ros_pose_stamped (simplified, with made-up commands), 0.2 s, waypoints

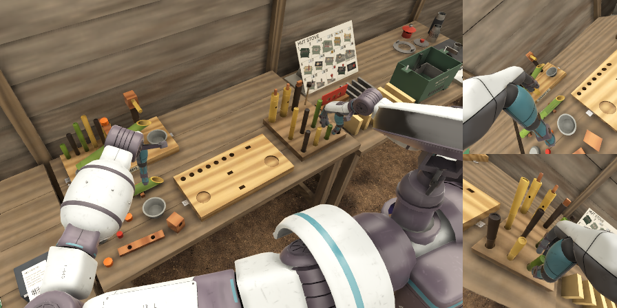R 702 -396 883, 0 0 -100, 98 18 0, 35, tips 22 30 153, 30 85 154, 6 86 154. L 644 428 1082, -1 0 -100, -100 8 1, 119, tips 22 14 152, 30 -130 154, 6 -130 154. Base. Camera -144 450 1985, 60 -26 -76, -39 -92 1
right_pose: {position: {x: 0.7025, y: -0.3960, z: 0.8835}, orientation: {x: 0.638, y: 0.770, z: 0.000, w: 0.003}}
right_gripper: {position: 0.0351}
right_thumb: {thumb_x: 0.0216, thumb_y: 0.0301, thumb_z: 0.1534}
right_index: {index_x: 0.0296, index_y: 0.0854, index_z: 0.1544}
right_middle: {middle_x: 0.0058, middle_y: 0.0858, middle_z: 0.1543}
left_pose: {position: {x: 0.6437, y: 0.4276, z: 1.0824}, orientation: {x: 0.677, y: -0.736, z: -0.002, w: 0.003}}
left_gripper: {position: 0.1190}
left_thumb: {thumb_x: 0.0215, thumb_y: 0.0135, thumb_z: 0.1519}
left_index: {index_x: 0.0299, index_y: -0.1297, index_z: 0.1536}
left_middle: {middle_x: 0.0058, middle_y: -0.1302, middle_z: 0.1545}
base: {forward: 0.0000, left: 0.0000, turn_left: 0.000}

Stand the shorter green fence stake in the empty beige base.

right_pose: {position: {x: 0.7035, y: -0.3963, z: 0.8833}, orientation: {x: 0.638, y: 0.770, z: -0.001, w: 0.005}}
right_gripper: {position: 0.0282}
right_thumb: {thumb_x: 0.0216, thumb_y: 0.0351, thumb_z: 0.1534}
right_index: {index_x: 0.0296, index_y: 0.0819, index_z: 0.1544}
right_middle: {middle_x: 0.0058, middle_y: 0.0818, middle_z: 0.1543}
left_pose: {position: {x: 0.6441, y: 0.4275, z: 1.0829}, orientation: {x: 0.680, y: -0.733, z: 0.001, w: 0.006}}
left_gripper: {position: 0.1164}
left_thumb: {thumb_x: 0.0215, thumb_y: 0.0090, thumb_z: 0.1530}
left_index: {index_x: 0.0299, index_y: -0.1247, index_z: 0.1546}
left_middle: {middle_x: 0.0058, middle_y: -0.1252, middle_z: 0.1545}
base: {forward: 0.0000, left: 0.0002, turn_left: 0.000}
